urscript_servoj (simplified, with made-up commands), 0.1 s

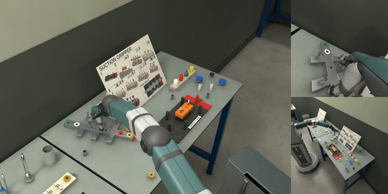R joints 96 68 44 30 3, 1 -784 861, 3 -1 -100, -13 -99 0, 66, tips 15 6 124, 21 86 125, 4 87 125. Torso joints 593. Base. Camera 496 213 1906, -48 -62 -62, -82 58 5
servoj([1.6670, 1.1881, 0.7728, 0.5321, 0.0464])
rq_move(80)
set_thumb([0.015, 0.006, 0.124])
set_index([0.021, 0.086, 0.125])
set_middle([0.004, 0.087, 0.125])
set_torso([0.593])
set_base([0.000, 0.000, 0.0000])

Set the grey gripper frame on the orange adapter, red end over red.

servoj([1.6677, 1.2163, 0.7643, 0.5139, 0.0408])
rq_move(103)
set_thumb([0.015, 0.010, 0.124])
set_index([0.021, 0.081, 0.125])
set_middle([0.004, 0.082, 0.125])
set_base([0.000, 0.000, 0.0001])
